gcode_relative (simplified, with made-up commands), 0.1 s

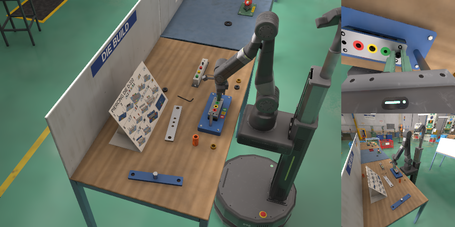R 324 -44 82, 0 0 -100, 32 -95 0, 12. Base. Camera 82 1444 1493, 24 -65 -72, -95 -32 -2

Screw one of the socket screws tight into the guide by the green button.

G91 G1 X0.0 Y0.0 Z0.0 A0.0 B0.0 C0.0 S26.7
